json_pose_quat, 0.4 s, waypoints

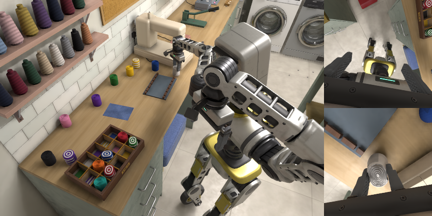R -150 -723 62, 0 0 -100, 6 -100 0, 36. L 267 82 482, 0 0 -100, 0 -100 0, 110. Base. Camera 582 379 993, -34 -61 -71, -88 48 1
{"right": {"position": [-0.150, -0.723, 0.062], "rotation": [0.002, -1.000, -0.030, 0.000], "gripper": 0.036}, "left": {"position": [0.267, 0.082, 0.482], "rotation": [0.000, 1.000, 0.000, 0.000], "gripper": 0.110}, "base": [0.000, 0.000, 0.000]}

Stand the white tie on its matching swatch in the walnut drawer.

{"right": {"position": [-0.092, -0.708, 0.095], "gripper": 0.035}, "left": {"position": [0.267, 0.083, 0.482]}}
